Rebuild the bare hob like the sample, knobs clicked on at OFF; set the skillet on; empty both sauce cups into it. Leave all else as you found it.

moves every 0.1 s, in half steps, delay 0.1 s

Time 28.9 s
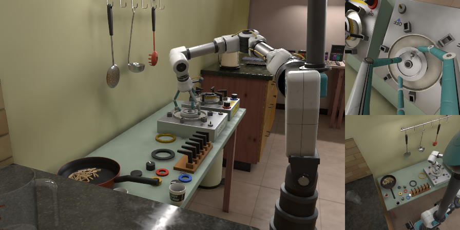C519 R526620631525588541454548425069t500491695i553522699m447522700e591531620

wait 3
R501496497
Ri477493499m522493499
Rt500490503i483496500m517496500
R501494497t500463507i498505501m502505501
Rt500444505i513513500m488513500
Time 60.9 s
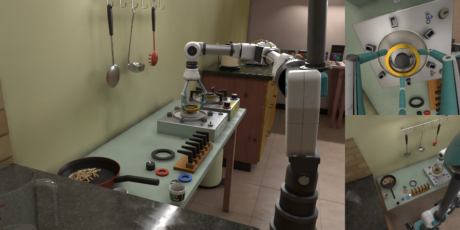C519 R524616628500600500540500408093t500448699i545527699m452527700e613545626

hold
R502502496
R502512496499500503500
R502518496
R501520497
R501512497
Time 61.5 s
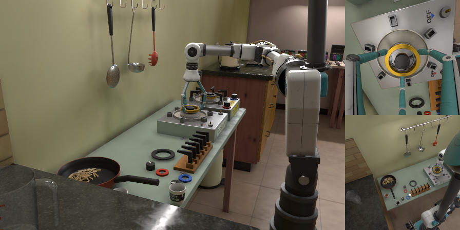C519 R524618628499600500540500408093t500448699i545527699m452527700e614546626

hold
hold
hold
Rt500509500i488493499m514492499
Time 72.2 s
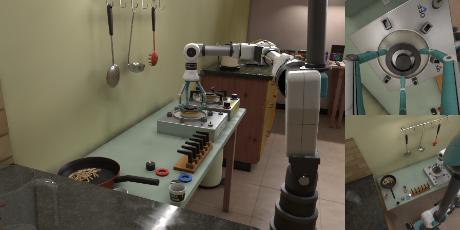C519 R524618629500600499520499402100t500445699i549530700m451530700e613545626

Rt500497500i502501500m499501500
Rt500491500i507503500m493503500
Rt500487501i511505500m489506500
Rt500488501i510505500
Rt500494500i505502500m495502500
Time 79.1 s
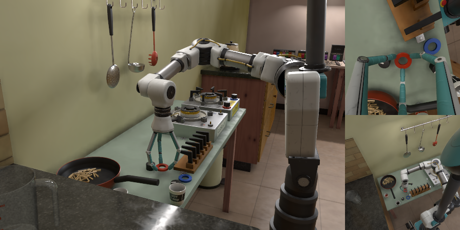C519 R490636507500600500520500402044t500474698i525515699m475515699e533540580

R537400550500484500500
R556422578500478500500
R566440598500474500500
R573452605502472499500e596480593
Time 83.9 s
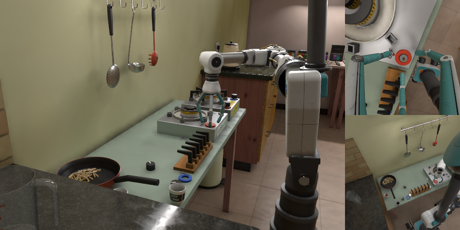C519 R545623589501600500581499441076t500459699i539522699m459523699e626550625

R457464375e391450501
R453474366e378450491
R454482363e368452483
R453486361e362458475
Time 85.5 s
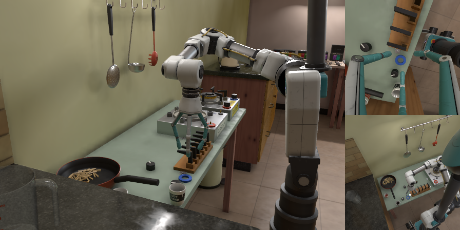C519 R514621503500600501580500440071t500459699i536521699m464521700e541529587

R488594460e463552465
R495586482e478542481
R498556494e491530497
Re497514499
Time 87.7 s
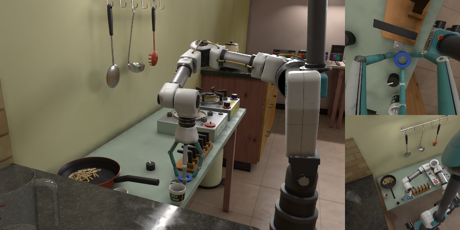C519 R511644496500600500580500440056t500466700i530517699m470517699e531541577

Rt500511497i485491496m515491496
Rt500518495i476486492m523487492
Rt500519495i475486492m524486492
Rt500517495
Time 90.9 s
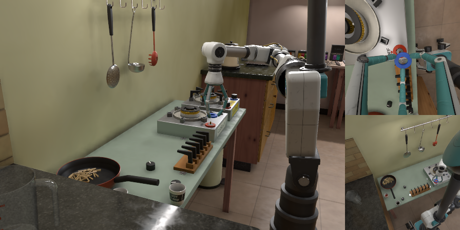C519 R548613590500600499549500413043t500474698i525515699m475515699e627548625

R551502627503518501500
R551506627503516501500
R551506627503516501500e566536476
R551510627502516499500e555534478
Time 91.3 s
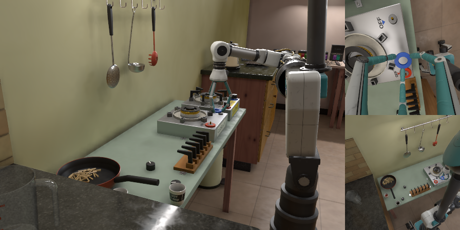C519 R556614612499600500540500408043t500474698i525515699m475515699e642556622

R550516625502516499500e543532482
R544528608502514499500
R533538576503512501500
R519538545
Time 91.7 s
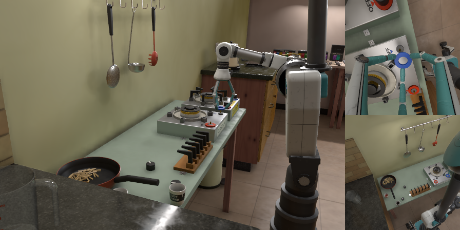C519 R564617632500600499532499405043t500474698i525515699m475515699e650561619

R509524518
hold
R501500497
hold
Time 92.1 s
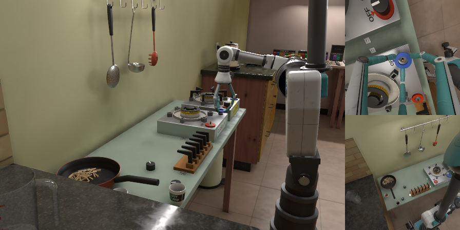C519 R566622636499600500530500404043t500474698i525515699m475515699e652562618

Rt500515496i474487491
R501498497
R500502500499500498500
R500508500497500499500
R500514500
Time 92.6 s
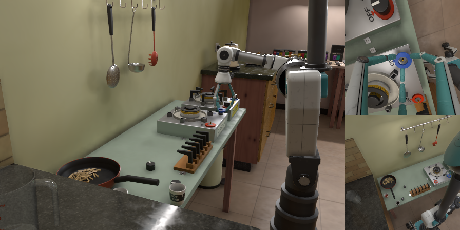C519 R565622636500600500530501404043t500474698i525515699m475515699e652562618

R502516499
R502516499
R501516497
R501510497
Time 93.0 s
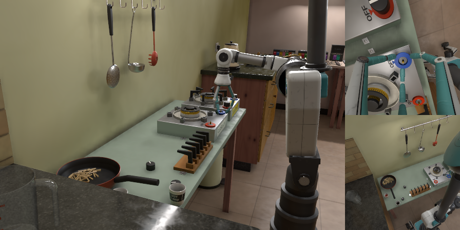C519 R565625637500600499530499404043t500474698i525515699m475515699e652562618

R501504497
R501500497500500500500
hold
hold
R501498497t500508499i487493497m513494497
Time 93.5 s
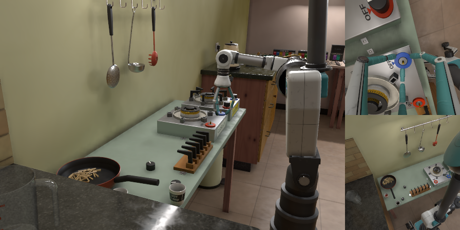C519 R565626637500600499530499404043t500474698i525515699m475515699e652562618

Rt500501500i500500501m500500501
Rt500499500i501501500m499500500
Rt500499500i501501500m499501500
Rt500498499i501501499m499501499
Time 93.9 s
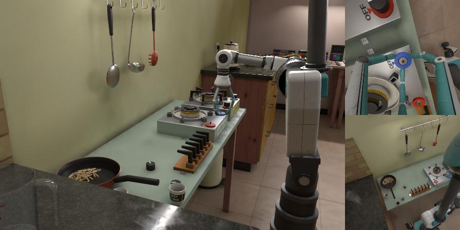C519 R565626637500600499530499404047t500472699i526516699m473515699e652562618

Rt500498500i502501500m498501500
R501496497t500493500i507504500m494504500
R501490497t500493501i508504501m493504501
R498470494t500494501i508504501m493504501
R493448485500502500500i501500500m498501500
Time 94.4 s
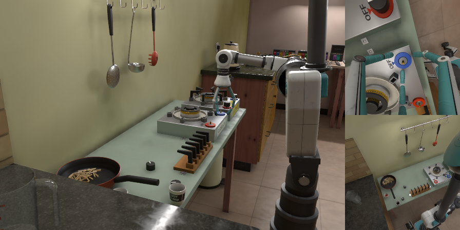C519 R565626637500600499530499404063t500464699i534520699m467519699e652562618

R471440455500506500500m501499500
R447444422500508500500
R427460395500510500500i499499500
R418472381500510500500
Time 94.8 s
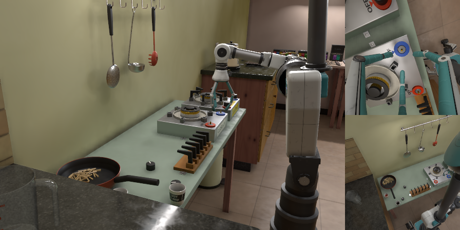C519 R560617629500600499527499404064t500462700i534520699m467519700e649559619

R416484378500512500500
R418490377500512500500
R416496378500512500500
R418500377500510500500
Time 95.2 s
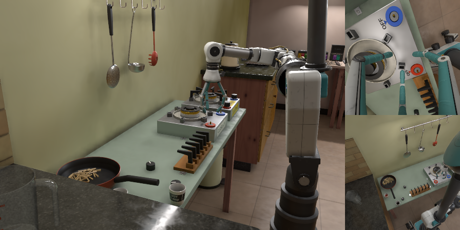C519 R546615610500600500520500402063t500462700i533519699m467519700e635552624

R415502376498510501500
R416504378498512501500
R416504378498512501500
R416508378498512501500
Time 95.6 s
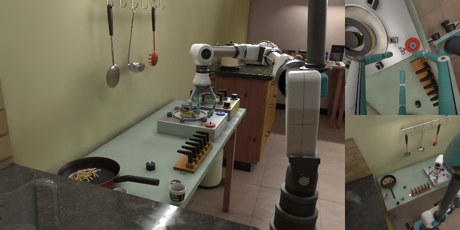C519 R532616590500600500514500401063t500462700i533519699m467519700e615546626

R416510378498510501500
R416512378499512503500e367442467
R416514378501512502500e365438454
R419514379501512502500e367448446
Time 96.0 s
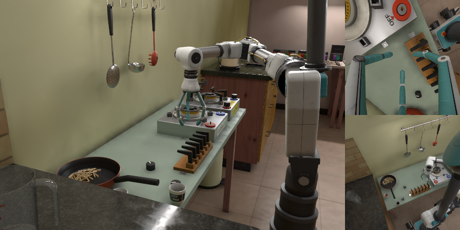C519 R518618570500600500507499400063t500462700i533519699m467519700e592541623

R419518379500512500500e368474440
R417522380498510501500
R415522381498510501500
R418524381499510503500
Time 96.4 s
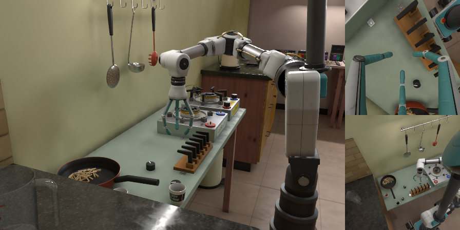C519 R503621550501600500501500400063t500462700i533519699m467519700e569533612

R420528380499512503500
R418532381499512503500
R419540383499512503500
R423544388501512502500e410524406
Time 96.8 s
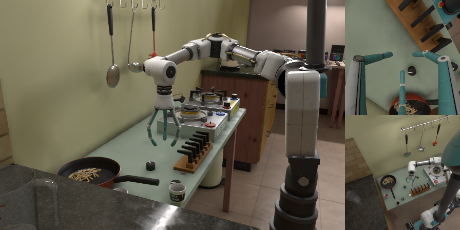C519 R490626531500600500494500400063t500462700i533519699m467519700e549534598

R437550407501510502500e427528416
R455548431e447528437
R475536461499504503500
hold
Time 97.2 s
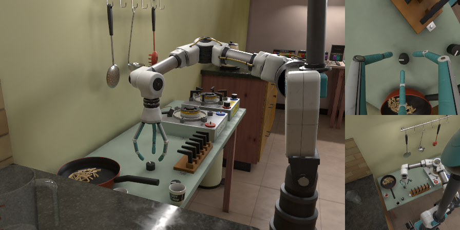C519 R479634516500600501489501401063t500462700i533519699m467519700e535538583

hold
hold
hold
R501498497
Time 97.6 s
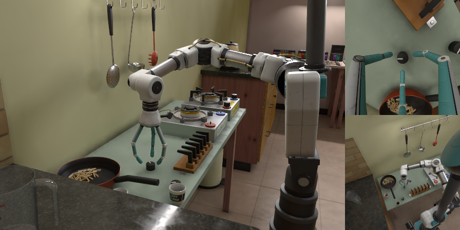C519 R478636516499600500488500401063t500462700i533519699m467519700e534540582

R502500496t500503500i498499500m503499500
R502510496499500498500t500505500i493496500m505498500
R502520496t500505500i491495500m505497500
R501530497t500505500i496498500m504497500
R501532497t500505500i497498500m504497500
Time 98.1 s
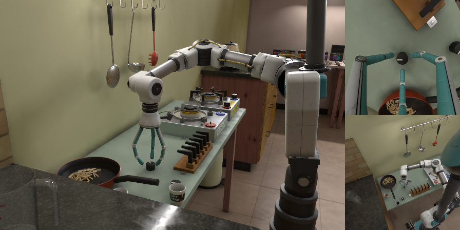C519 R479638515500600500488500401050t500468700i526515699m472516700e533541581

Rt500508498i490494498m510494497
R501510497t500502500i499499500m502499500
R501502497
hold
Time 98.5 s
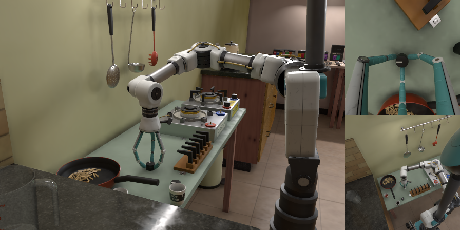C519 R478642515500600500488500401039t500473699i522512699m478513699e533543581

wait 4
R502498499
hold
hold
Rt500506500i496498500m505497500
Rt500510500i491495500m509495500
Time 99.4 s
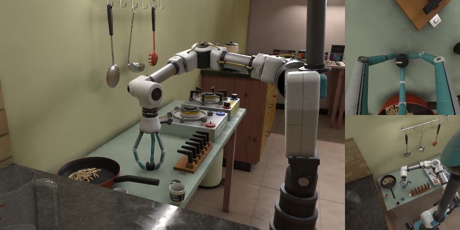C519 R479642515500600500488500401042t500473700i524514699m476514700e533544581

Rt500508498i490494498m510494497
Rt500517494i478487492m523486491
Rt500523491i471483487m530482486
Ri470484487m530483487
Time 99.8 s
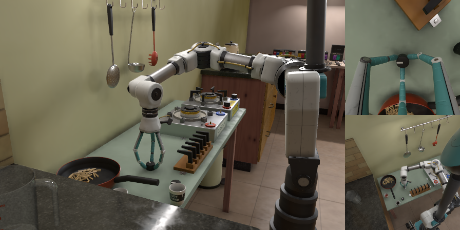C519 R479642515500600500488500401030t500479698i519510699m481511699e533544581

Ri470484487m531482486
Rt500522492i469484486m531481485
R503496498i468484486m532480485
R503490498t500523492i467483485m533479484
R504476499500498500500i466483485m534479484
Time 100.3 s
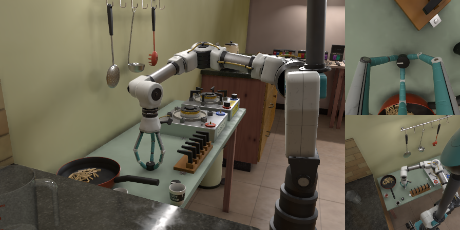C519 R479642515500600500488500401029t500481698i519510699m481511699e533544581

R508454505500496500500t500524491i465483484m535479483
R522438524500490500500
R548430552500484500500t500525491i464482483m536478482
R575434578502476499500i463481483m537477482
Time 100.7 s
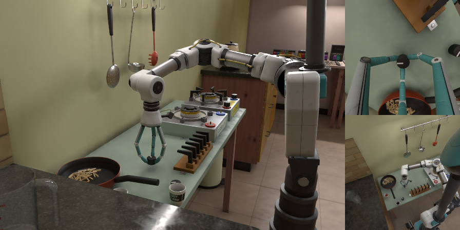C519 R480635517500600500491500400029t500481698i519511699m481511699e535541583

R588440595502472499500t500526490i462481482m538477481
R594448601502470499500m539477480e604472597
R594454601500470500500t500528489i459479479m541476478
R597458602499470498500
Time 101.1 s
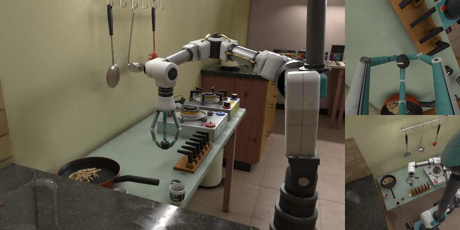C519 R494626533500600500507500400029t500481697i518511699m481511699e548535598

R597462602501472497500
R596464604501472497500
R596468604502472499500
R598470603502470499500e644514564
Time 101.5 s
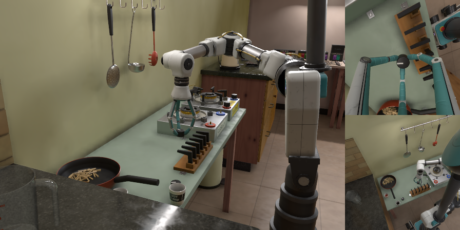C519 R510620551500600499523499403029t500481697i518510698m481511699e569534612

R598474603502470499500e650520555
R598476603502470499500e651526542
R599480605502472499500i459480479m542476478e656538535
R597484606502472499500
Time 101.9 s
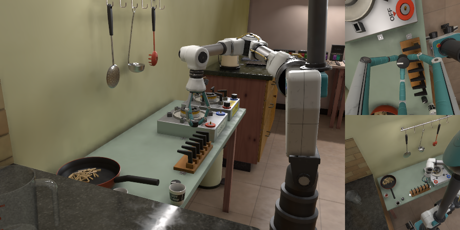C519 R526616569499600500540500408029t500481697i518510698m481511699e593536622

R597490606502472499500
R590502594502472499500
R575514578501476497500
R550518551501482497500
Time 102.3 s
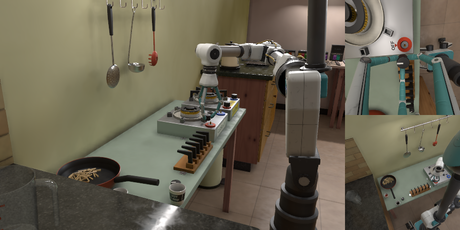C519 R542615586499600499554500416029t500481697i518511698m481511699e619545625

R526512526
R510504508t500527490i458481479
hold
hold
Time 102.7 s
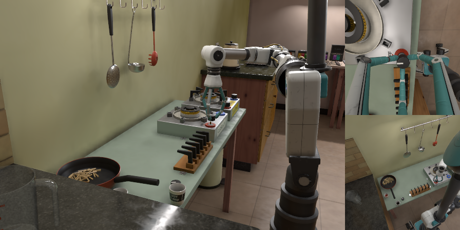C519 R547617591500600499559499419029t500481697i518511698m480511699e628549625

R498506501497500499500
R494514506492500498500
R495520508m542477478
R498522504
hold
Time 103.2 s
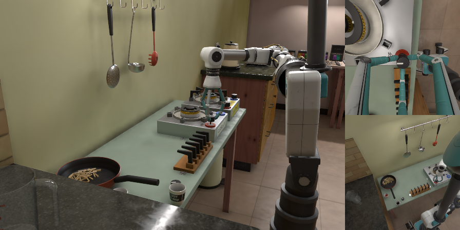C519 R546619592501600496559496419029t500481697i518511698m480511699e628550625

R502506496
hold
Rm543478478
R501498497
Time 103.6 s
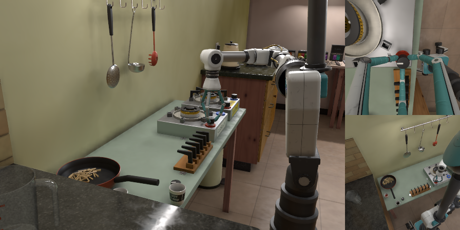C519 R546621592501600496559496419029t500481697i518511698m480511699e629550625

hold
R501502497500498500500
R501510497
R501516497
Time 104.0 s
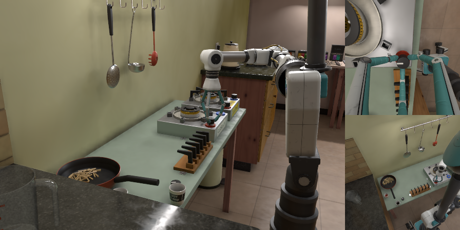C519 R546622592501600496559496419029t500481697i518511698m480511699e629550625

R501520497500498500500
R501524497t499526491
R501530497500496500500
R501534497t500529489i462477481m541476480
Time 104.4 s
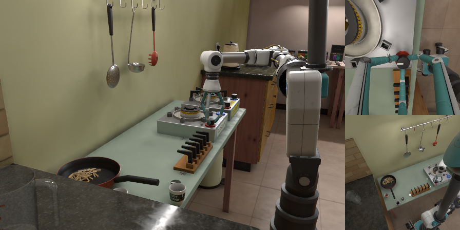C519 R546623592501600496560496420028t500482697i518511698m481511698e628551625

hold
hold
hold
hold
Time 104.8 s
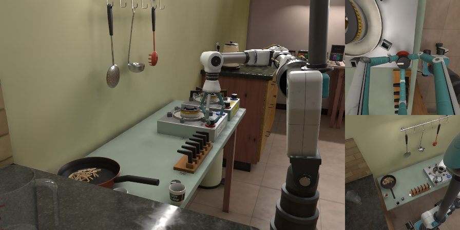C519 R545624592501600496561496421028t500482697i520511697m482511698e628551625

R504520499
R504510499
R504502499
R504494499
hold
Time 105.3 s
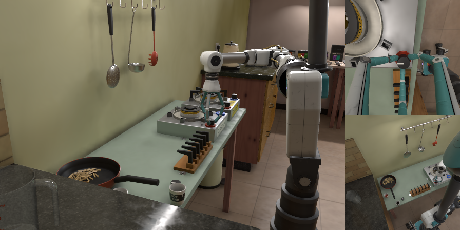C519 R545623592501600496561496421028t500482697i520511697m482511698e628551625

R503496498
hold
hold
Rt500515495i479488493m522487492
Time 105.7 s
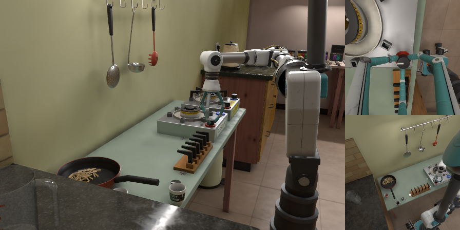C519 R546623592501600495561496421029t500482697i519511698m481511698e629551625

R501494497t500501500i500500501m501500500
Rt500499500i501500500m499500500
R501496497t500499500i501500500m499500500
Rt500499499i501500499m499500499
Rt500498499i502501499m499501499
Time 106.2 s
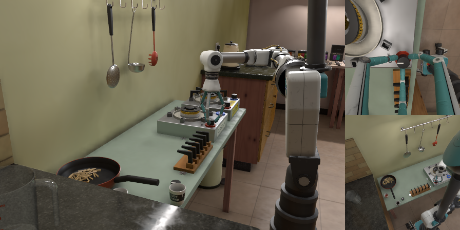C519 R546623592501600496561496421034t500479698i521512699m479513699e628551625

R501496497t500490501i508505500m492504500
R501492497t500489502
R499474491t500492502i505503501
R495454477500502500500t500496501m498501501
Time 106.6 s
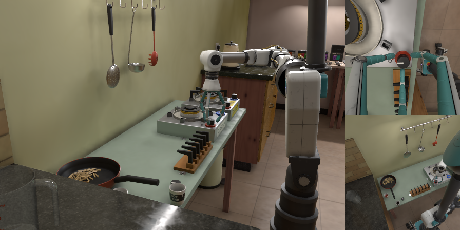C519 R546622592501600496561496421052t500468699i529516698m472516699e628551625

R481440445e463472505
R468440411501504502500
R457454382503504501500
R450468368503504501500e384442494
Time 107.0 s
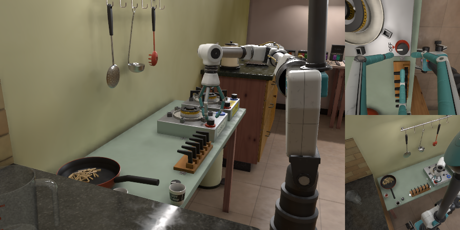C519 R542614583501600496560496420055t500466699i529517699m470517700e623547625

R449482363502504499500e374442489
R449490363500506500500e372442478
R451496362
R451502362500504500500
